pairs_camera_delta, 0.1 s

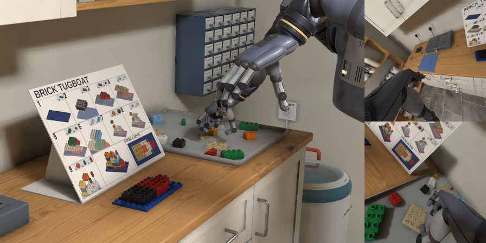R 108 42 1899, -2 96 27, -99 -7 16, 32, tips 15 14 108, 15 80 109, 7 43 74, -10 40 66, -22 40 59. L 127 -29 1089, -2 96 27, 98 -3 20, 96, tips 15 12 123, 21 -106 124, 4 -106 125, -13 -107 122, -28 -104 102. Camera 589, 2 -96 -27

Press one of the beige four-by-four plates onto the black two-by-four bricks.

R: position x=-1 y=+0 z=-1 rotation rx=+0.1 ry=+0.1 rz=+0.0 grip=+1 thumb thumb_x=+0 thumb_y=+0 thumb_z=+0 index index_x=+0 index_y=+0 index_z=+0 middle middle_x=+0 middle_y=+0 middle_z=-1 ring ring_x=+0 ring_y=+0 ring_z=+0 little little_x=+0 little_y=+0 little_z=+0 | L: position x=+0 y=+0 z=+0
